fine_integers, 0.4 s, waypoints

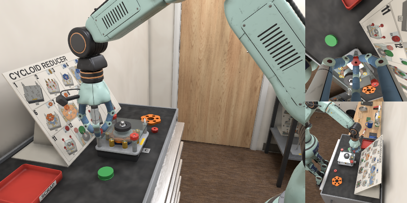R 522 -115 1051, 0 0 -100, 43 -90 0, 18, tips 0 -17 145, 14 8 145, -15 9 145. Base. Camera 222 431 1380, 22 -90 -37, -97 -24 0
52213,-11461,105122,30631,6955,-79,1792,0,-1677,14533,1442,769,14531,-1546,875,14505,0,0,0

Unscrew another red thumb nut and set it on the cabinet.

52134,-11503,105221,24911,19253,-43,387,0,579,13177,-1275,-781,12540,1201,-657,12530,14,-14,-4
